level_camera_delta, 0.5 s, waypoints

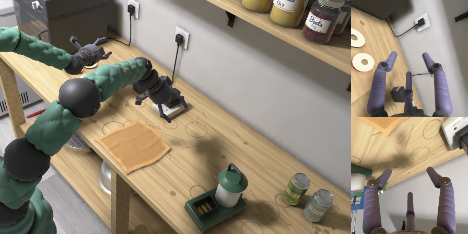R 100 874 991, 57 81 11, -45 19 87, 83. L -223 851 1347, 32 20 92, 6 -98 19, 63. Camera 1042, 8 67 74, 99 -12 0

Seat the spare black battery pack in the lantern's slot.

R427527618499470480510 L387470574500479500500
